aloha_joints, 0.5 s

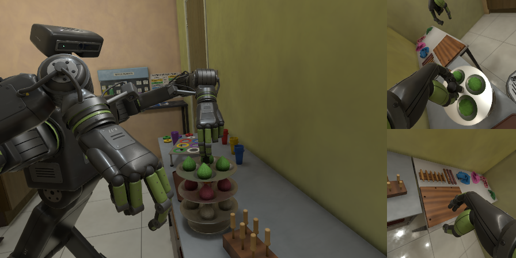R joints 114 78 -85 121 76 -94 60, 421 -363 271, 0 1 -100, 94 -34 0, 43, tips 15 17 125, 24 76 125, 6 76 125, -10 40 66, -22 39 59. L joints 106 31 -90 99 111 -60 -11, 450 -1 239, 1 1 -100, -22 97 1, 27, tips 14 -25 124, 24 -67 126, 7 -67 125, -10 -43 56, -22 -42 51. Torso joints 412. Base. Camera 582 -655 479, -24 94 -25, 97 23 -7
[1.857, 0.545, -1.575, 1.719, 1.933, -1.040, -0.184, 0.28, 0.014, -0.025, 0.124, 0.024, -0.067, 0.126, 0.007, -0.067, 0.125, -0.010, -0.043, 0.056, -0.022, -0.042, 0.051, 1.981, 1.366, -1.482, 2.114, 1.328, -1.633, 1.039, 0.45, 0.015, 0.017, 0.125, 0.024, 0.076, 0.125, 0.006, 0.076, 0.125, -0.010, 0.040, 0.066, -0.022, 0.039, 0.059, 0.412, 0.000, 0.000, 0.000]

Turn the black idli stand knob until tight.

[1.702, 0.263, -1.394, 1.196, 2.242, -1.667, -1.306, 0.13, 0.019, -0.058, 0.111, 0.021, -0.047, 0.119, 0.006, -0.051, 0.119, -0.010, -0.043, 0.056, -0.021, -0.042, 0.051, 1.983, 1.365, -1.481, 2.112, 1.329, -1.634, 1.038, 0.45, 0.015, 0.018, 0.125, 0.024, 0.076, 0.125, 0.006, 0.075, 0.125, -0.010, 0.040, 0.066, -0.021, 0.039, 0.059, 0.412, 0.000, 0.000, 0.000]
